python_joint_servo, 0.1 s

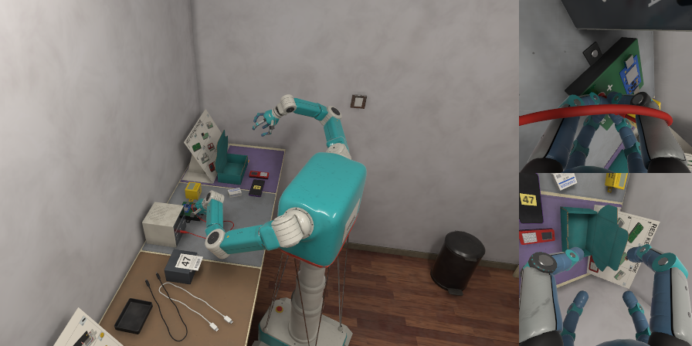R joints 64 81 -29 121 80 -84 72, 481 -315 391, 66 12 -74, 73 -33 60, 69, tips 0 -42 123, 41 0 123, 0 41 123, -41 0 123. L joints 54 21 -55 76 23 -63 -81, 622 73 51, 66 -13 -74, 64 62 45, 5, tips 0 12 123, 5 0 119, 0 -6 120, -14 0 123. Torso joints 518. Base. Camera -324 1164 1319, 38 -71 -59, -87 -49 2
right.servo_j([1.126, 1.411, -0.499, 2.107, 1.394, -1.466, 1.258])
right.gripper.move(0.069)
right.move_thumb(0.000, -0.042, 0.123)
right.move_index(0.041, 0.000, 0.123)
right.move_middle(0.000, 0.041, 0.123)
right.move_ring(-0.041, 0.000, 0.123)
left.servo_j([0.947, 0.364, -0.963, 1.327, 0.409, -1.095, -1.409])
left.gripper.move(0.005)
left.move_thumb(0.000, 0.012, 0.123)
left.move_index(0.005, 0.000, 0.119)
left.move_middle(0.000, -0.006, 0.120)
left.move_ring(-0.014, 0.000, 0.123)
torso.move(0.518)
base.move(0.000, 0.000, 0.000)

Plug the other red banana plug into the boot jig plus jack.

right.servo_j([1.128, 1.406, -0.502, 2.101, 1.392, -1.467, 1.255])
right.gripper.move(0.070)
right.move_index(0.042, 0.000, 0.123)
right.move_middle(0.000, 0.042, 0.123)
left.servo_j([0.954, 0.341, -0.984, 1.280, 0.402, -1.095, -1.418])
left.gripper.move(0.000)
left.move_thumb(0.000, -0.008, 0.111)
left.move_index(-0.013, 0.000, 0.106)
left.move_middle(0.000, 0.013, 0.105)
left.move_ring(0.014, 0.000, 0.104)
